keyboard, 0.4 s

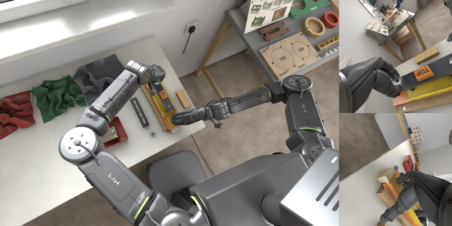R 190 813 211, -21 92 33, -88 -3 -48, 81, tips 12 -10 103, 18 91 103, 4 90 105, -11 90 102, -24 88 86. L 54 732 355, 0 100 0, -73 0 -69, 18, tips 13 -23 104, 18 -55 106, 3 -53 105, -10 -48 102, -23 -49 92. Base. Camera 866, 14 95 27, 99 -15 0

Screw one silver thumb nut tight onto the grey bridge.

L> d4 s1 x15
